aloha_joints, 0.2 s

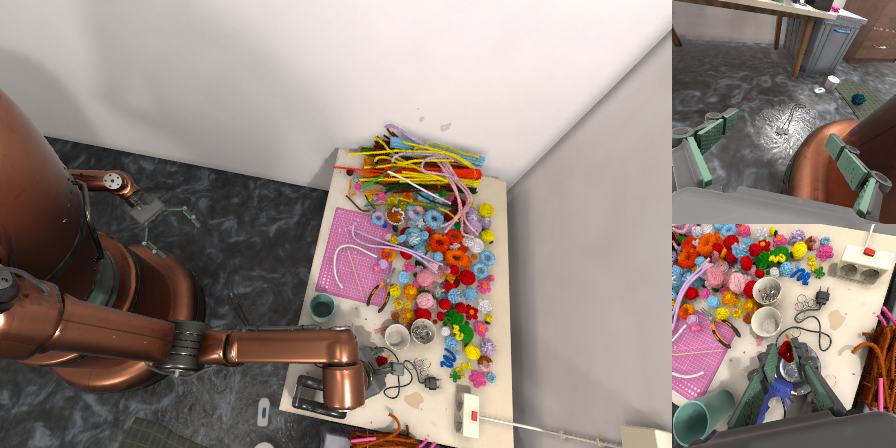R joints 31 18 43 90 15 -87 156, 618 -633 513, 47 -7 -88, -16 -99 -1, 25. L joints -14 17 -23 106 65 -47 94, 314 41 324, 25 -80 -54, -96 -27 -4, 138. Torso joints 165. Camera 454 -578 1437, 28 32 -91, 83 -56 6
[-0.239, 0.293, -0.408, 1.845, 1.137, -0.817, 1.641, 1.00, 0.549, 0.316, 0.753, 1.572, 0.269, -1.524, 2.722, 0.18, 0.165]

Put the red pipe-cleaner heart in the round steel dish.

[-0.240, 0.293, -0.408, 1.846, 1.137, -0.817, 1.641, 1.00, 0.558, 0.298, 0.780, 1.524, 0.226, -1.478, 2.709, 0.14, 0.164]
